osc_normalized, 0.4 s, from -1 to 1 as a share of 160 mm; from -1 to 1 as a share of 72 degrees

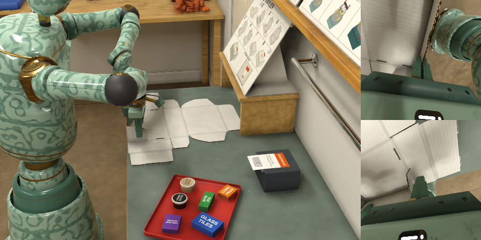R 386 -163 57, 0 2 -100, -16 -99 -2, 0. L 345 49 48, 0 0 -100, -100 1 0, 3. Base. Camera 337 -1616 933, 12 86 -50, 99 -15 -3

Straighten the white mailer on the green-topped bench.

[0.000, 0.000, 0.000, 0.000, 0.000, 0.000, 1.00, 0.003, 0.000, 0.000, 0.000, 0.000, 0.000, 0.35, 0.000, 0.000, 0.000]
